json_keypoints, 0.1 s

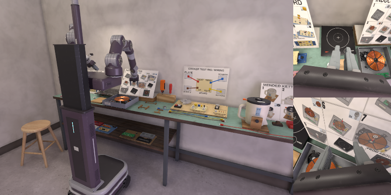R 582 -34 177, 50 33 -80, 55 -84 0, 58. L 449 343 331, 70 -15 -70, -20 -98 1, 16. Base. Camera -943 -964 575, 85 43 -29, 45 -89 -1
{"right": {"points": [522.1, -73.8, 272.8, 560.4, -1.2, 176.9, 603.4, -66.6, 176.5]}, "left": {"points": [365.9, 360.8, 415.4, 445.8, 325.8, 331.1, 452.9, 361.0, 330.8]}, "base": [0.0, 0.0, 0.000]}

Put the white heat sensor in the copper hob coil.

{"right": {"points": [505.8, -38.4, 245.9, 541.6, 39.8, 153.4, 590.1, -21.6, 153.4]}, "left": {"points": [366.0, 360.8, 415.3, 445.9, 325.8, 331.0, 453.0, 360.9, 330.7]}, "base": [-0.1, 0.1, 0.000]}
